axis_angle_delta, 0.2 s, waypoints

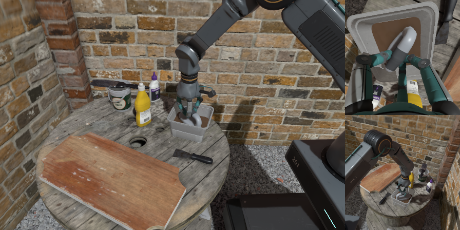R 476 -335 96, -3 2 -100, 86 51 -2, 13, tips 0 -32 146, 6 3 146, -5 3 145. Camera 584 365 646, -5 -78 -62, -100 5 3

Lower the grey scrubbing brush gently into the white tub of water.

position: -0.1 0.0 -1.3; gripper: 1.6; thumb: 0.0 1.6 -0.6; index: -2.0 -1.1 -1.4; middle: 1.9 -1.1 -1.5
